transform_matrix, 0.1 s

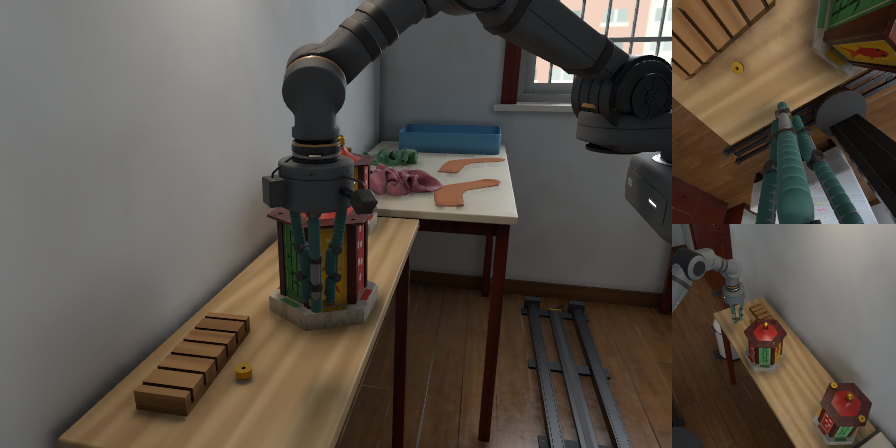R 606 261 882, 1 0 -100, 20 -98 0, 23. Base. Camera 393 907 1214, 26 -91 -31, -96 -27 -1
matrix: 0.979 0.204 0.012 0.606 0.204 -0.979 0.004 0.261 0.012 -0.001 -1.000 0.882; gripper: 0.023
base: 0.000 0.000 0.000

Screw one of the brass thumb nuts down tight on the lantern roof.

matrix: 0.947 0.323 0.004 0.611 0.323 -0.947 -0.006 0.237 0.002 0.007 -1.000 0.932; gripper: 0.017
